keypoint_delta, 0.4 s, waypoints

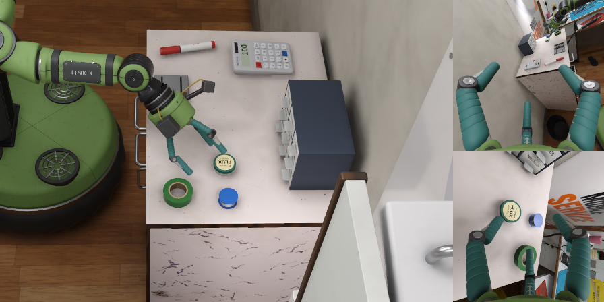R 65 1260 930, 67 65 -37, 57 -76 -31, 90. L -50 1037 1652, 39 18 -90, -92 4 -39, 102. Camera 1326, 7 80 60, 100 -8 0

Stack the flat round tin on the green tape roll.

R520504522505499503506498509 L500500500
